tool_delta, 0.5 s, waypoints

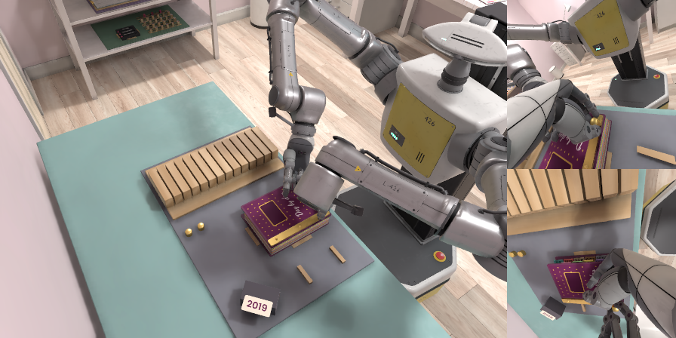R 90 769 617, -22 18 -96, 5 98 18, 0, tips 17 39 134, 17 63 135, 7 47 80, -11 43 71. L 179 784 566, 0 100 0, -33 0 -94, 14, tips 15 -32 135, 26 -62 135, 6 -62 135, -11 -46 60. Base. Camera 853, 0 75 67, 100 -1 0

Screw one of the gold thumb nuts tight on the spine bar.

R501503501501500500502t500500500i500500500m499504503r500500500 L499502500500500383513t500503500i500490500m500491501r500503509 B500500500
